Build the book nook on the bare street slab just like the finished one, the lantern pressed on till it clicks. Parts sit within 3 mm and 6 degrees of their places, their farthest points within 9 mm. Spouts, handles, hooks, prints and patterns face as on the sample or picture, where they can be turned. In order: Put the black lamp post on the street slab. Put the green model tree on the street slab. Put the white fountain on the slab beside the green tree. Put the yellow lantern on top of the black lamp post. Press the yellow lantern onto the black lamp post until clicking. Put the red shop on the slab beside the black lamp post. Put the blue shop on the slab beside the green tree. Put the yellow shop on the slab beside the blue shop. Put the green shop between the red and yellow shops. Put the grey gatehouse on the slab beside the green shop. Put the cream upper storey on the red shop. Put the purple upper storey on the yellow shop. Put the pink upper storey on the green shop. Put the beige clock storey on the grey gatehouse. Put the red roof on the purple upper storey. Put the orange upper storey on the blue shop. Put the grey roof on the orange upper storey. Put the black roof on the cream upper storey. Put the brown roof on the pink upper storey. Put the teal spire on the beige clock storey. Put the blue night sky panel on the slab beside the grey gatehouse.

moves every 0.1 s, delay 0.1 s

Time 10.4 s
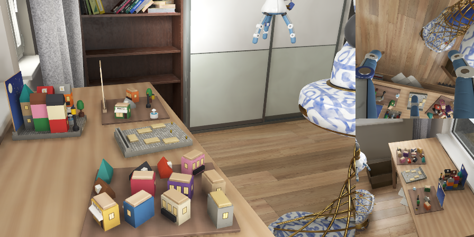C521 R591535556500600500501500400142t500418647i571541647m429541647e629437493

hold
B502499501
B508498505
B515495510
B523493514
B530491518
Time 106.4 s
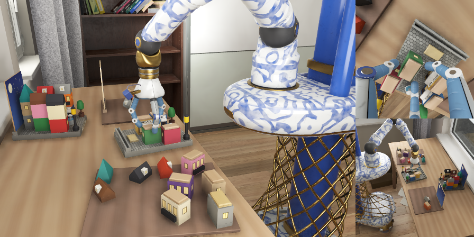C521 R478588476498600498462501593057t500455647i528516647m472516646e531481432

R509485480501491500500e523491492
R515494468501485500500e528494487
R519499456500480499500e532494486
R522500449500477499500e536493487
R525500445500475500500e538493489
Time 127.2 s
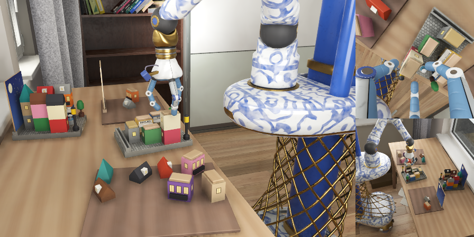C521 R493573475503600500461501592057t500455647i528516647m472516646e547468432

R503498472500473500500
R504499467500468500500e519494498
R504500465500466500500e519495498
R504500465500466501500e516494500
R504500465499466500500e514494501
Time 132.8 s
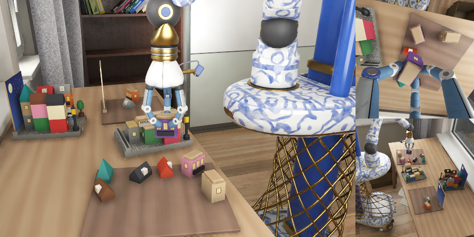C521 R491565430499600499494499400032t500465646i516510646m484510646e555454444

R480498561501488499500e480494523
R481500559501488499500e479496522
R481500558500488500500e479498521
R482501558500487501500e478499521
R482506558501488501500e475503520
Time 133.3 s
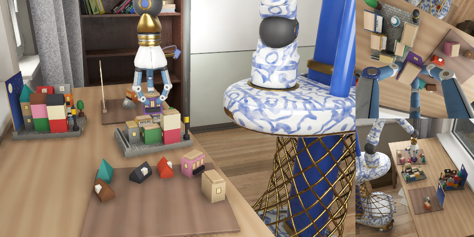C521 R481563462500600499517499402032t500465646i516510646m484510646e545450457

R483512554501489500500e472508518
R486521543501491500500e471512513
R490526530501494500500e473514509
R495522515500497501500e482511504
R499513505500499501500e491506501
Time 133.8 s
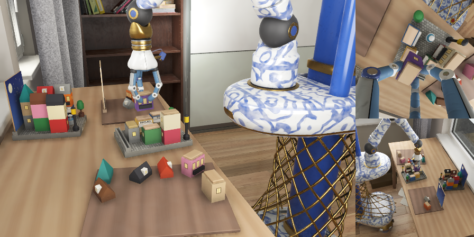C521 R473572488501600500535500406032t500465646i516510646m484510646e530455466

R501505500
hold
R500500500
hold
hold
R500501500500500501500
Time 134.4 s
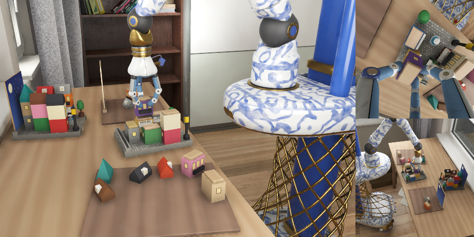C521 R473576489500600500536500407032t500465646i516510646m484510646e527456466

R500504501501499502500
R500505501
R500505501
R500505501
R500505500
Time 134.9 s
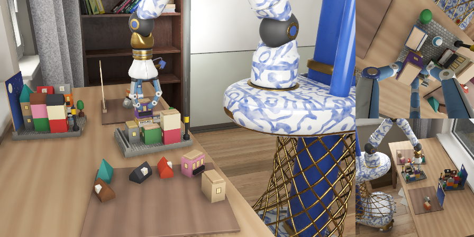C521 R473578490498600501537501407032t500465646i516510646m484510646e527457466

R500505499
R500505500
R500506500
R500506500
hold
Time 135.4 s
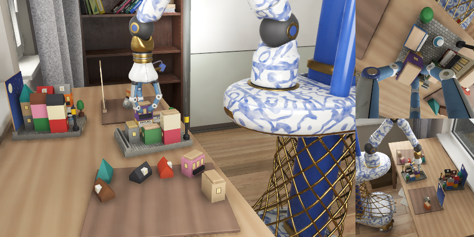C521 R473580489498600501537501407032t500465646i516510645m485510646e525458467

Rt500502501i501499502m498499501
R500503500500500500500t500503501i502499503m497499501
Rt500505501i503498503m496498501
Rt500492500i511504501m489505500
Rt500484499i509504498m490504498
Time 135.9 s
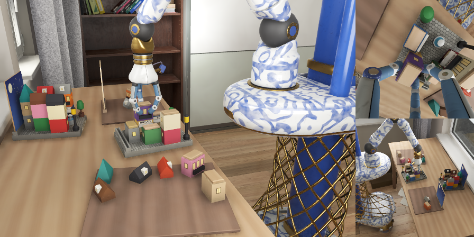C521 R473581489498600501537502407036t500464648i518511648m483511647e525458466

Rt500480498i509505498m491504498
Rt500493499i506504498m493504500
Rt500504500i503502500m497502501
Rt500508500
Ri499500500m501500500
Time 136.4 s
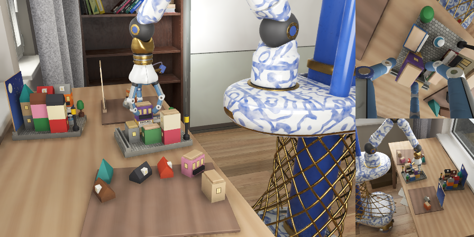C521 R473581489498600501537502407061t500451647i529517646m471517646e525458466

hold
Rt500501500m501499500
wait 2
R500494500
R500487500
R502479498500499500500
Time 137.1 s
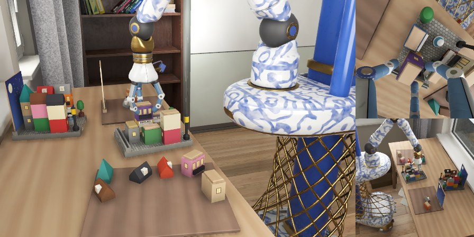C521 R473580489498600501537502407057t500455647i528517646m472516646e525458467

R504475494
R511482483500497500500
R518493472500494500500e521491490
R525498462500492499500e523492487
R530499455500491499500e526491488
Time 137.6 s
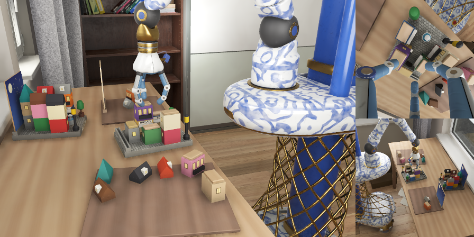C521 R479571480498600501543502410057t500455647i528517646m472516646e535452465

R532500453500490499500e526492489
R532500452500490499500e525493490
R533502452499490499500e523495489
R533506452499490499500
R532516452499491499500
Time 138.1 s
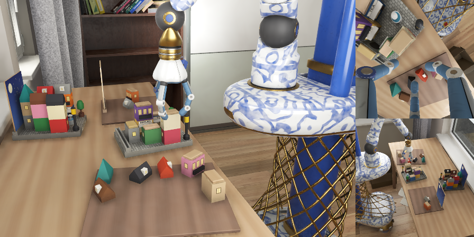C521 R496572454498600500559501419057t500455647i528517646m472516646e549448458

R531525453500491499500
R528530458500491499500
R524530465499493499500
R515522479499496499500
R507511490499498499500e499507491
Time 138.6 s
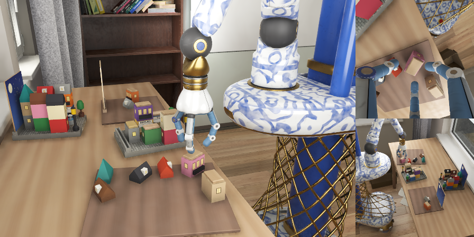C521 R511586431500600501571501429057t500455647i528517646m472516646e552453446

R502504496
hold
hold
hold
R500504501
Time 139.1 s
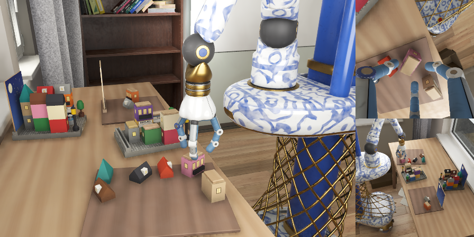C521 R512588430500600500571500430057t500455647i528517646m472516646e552455443

R500509501500499501500
R500512501
R500513500
R500511500
R500508500
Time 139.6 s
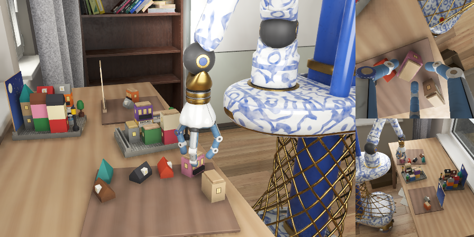C521 R512593430500600500572500431057t500455647i528517646m472516646e549458442

R500504501
hold
hold
hold
Rt500511500i490493500m511494500
hold
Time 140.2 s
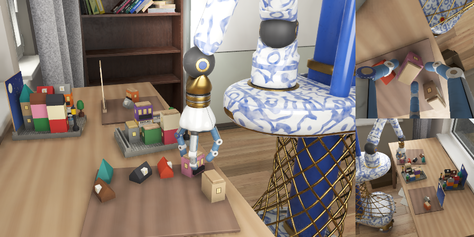C521 R512595430499600500572500431056t500455647i527516646m473516646e547459441

Rt500509500i491494500m509495500
Rt500504500
Rt500506500i494496500m505496500
Rt500508499i492495499m506495499
Rt500510498i491494498m507493499
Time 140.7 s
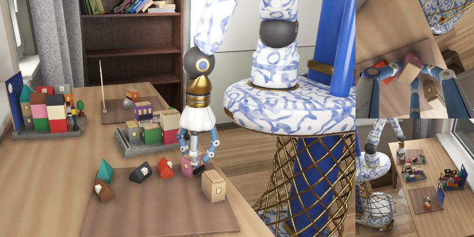C521 R512595430499600500572500431035t500464648i517511648m483511647e547459441

Rt500512496i493493496m507492497
Rt500513495i495492495m505492496
Rt500514494i500492495m503492495
hold
hold
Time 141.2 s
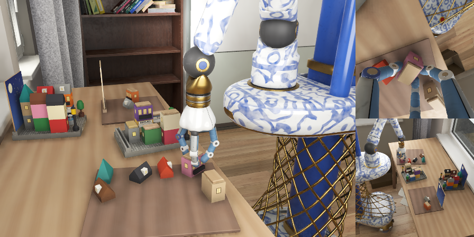C521 R512595430499600500572500431031t500465646i514510646m485510646e547459441

R500494500
R500487501500501500500
R498473503500506500500
R495461506500513500500
R492455510500522500500e527479517
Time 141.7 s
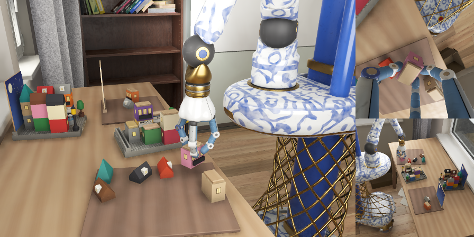C521 R512589430499600500569500428031t500465646i515510645m485510646e551456444

R490454513500529499500e525482517
R488455515501534499500
R487460516501536500500
R487472516501536500500
R487485516501536500500
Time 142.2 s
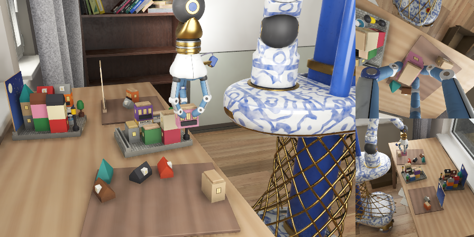C521 R506563438500600499515499401031t500465646i515510645m485510646e563446454

R487494516501536500500e501504493
R487499517500536500500e498506489
R487500516500535500500e496507489
R487500516500536500500e496507488
R488500516501536500500
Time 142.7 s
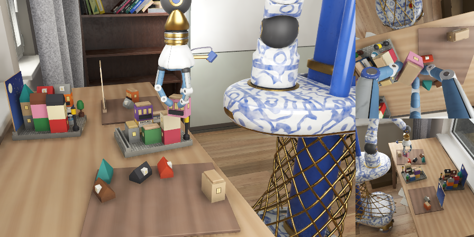C521 R499561446500600500456500410031t500465646i515510645m485510646e563447452

R488500516501535500500
R487500516500535501500
R488500516500536500500e493510487
R488500516500536500500e492512485
R488500516500535500500e491512487
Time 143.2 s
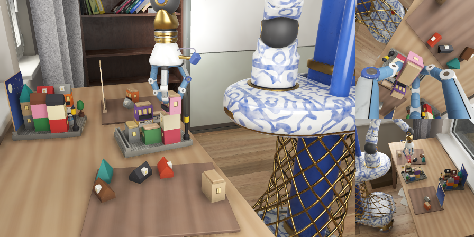C521 R493561455500600500409500459031t500465646i515510645m485510646e559452445

R488499516500535500500e489512488
R488499516500535500500e488513488
R488500516501536500500
R488500516501535500500
R487500515500536501500
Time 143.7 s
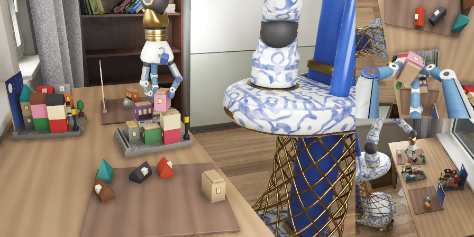C521 R486561464501600500403500525031t500465646i515510645m485510646e553459438

R487500516500535501500e485515492
R488501516500535500500e484517492
R488503515500534500500e483517493
R489510513500531500500
R491519511500525500500
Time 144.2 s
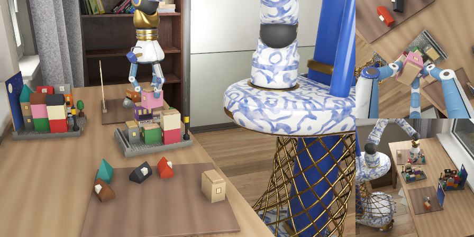C521 R479562473500600500444500583031t500465646i515510645m485510646e544467434

R495527507500516501500
R498529504500508501500
R500522502
R500512501500501500500e495509497
R500505500
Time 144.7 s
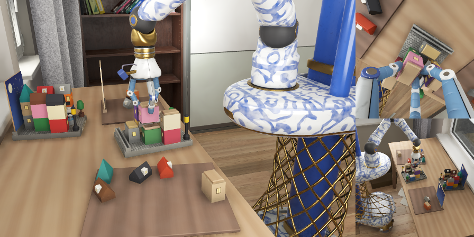C521 R477575476500600500464500593031t500465646i515510645m485510646e536475433

R500501499
hold
hold
R502502500500500498500
R503504500500499497500
R503505500499499497500
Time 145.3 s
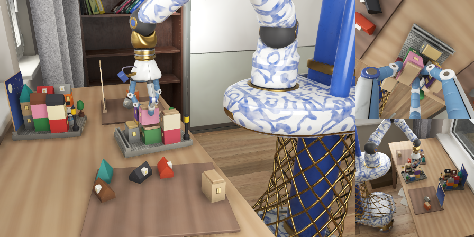C521 R477576476501600500464501593031t500465646i515510645m485510646e535477432

R502505501
R500505501500500499500
R500505500
R500505499
R500504500
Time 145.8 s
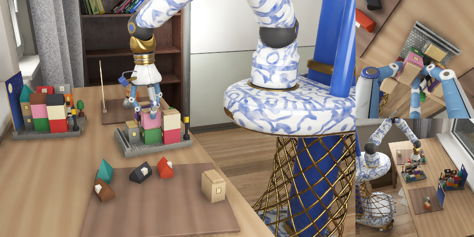C521 R478579476505600499463502593031t500465646i515510645m485510646e533479432

R500505500500500501500
R501506500
R501505500
hold
hold
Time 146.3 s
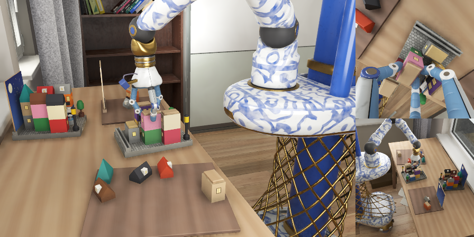C521 R478581476504600499463502593031t500465646i515510644m486510645e533479432

Rt500488500i509505499m491505499
Rt500482499i508505498m492505498
Rt500477499i508505498m492505498
Rt500495500i511506500m488506500
Rt500506501i507503503m492503502
Rt500509502i504501504m496501503
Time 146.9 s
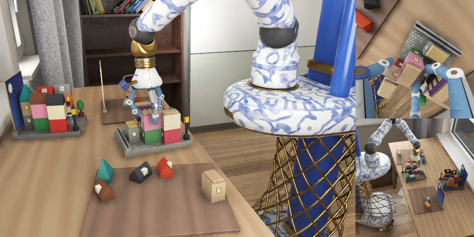C521 R478581476504600499463502593058t500445645i524516642m476516643e532479432

Rt500506501i500499503m500499502
hold
Rt500501500
hold
hold
R500494500
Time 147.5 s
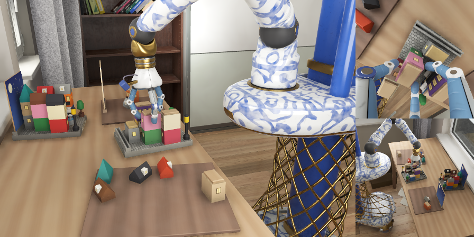C521 R478581476504600499463502593057t500455646i528516646m472517646e532479432

R500488500
R501478498500499500500
R503471494500496500500e516486499
R510477484500490500500e523486495
R516488473500483500500e529487493
